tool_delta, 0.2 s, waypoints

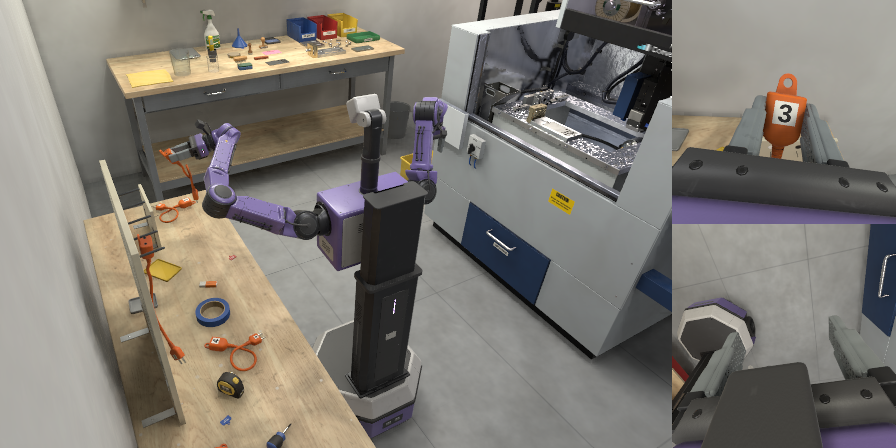R 460 1070 2057, 0 100 0, 88 0 47, 94. L -574 858 1592, -92 22 -33, -33 0 94, 39. Base. Camera 1240, 1 59 81, 100 -2 0

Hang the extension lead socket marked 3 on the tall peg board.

R500500500 L532495488492522502490 B500500500
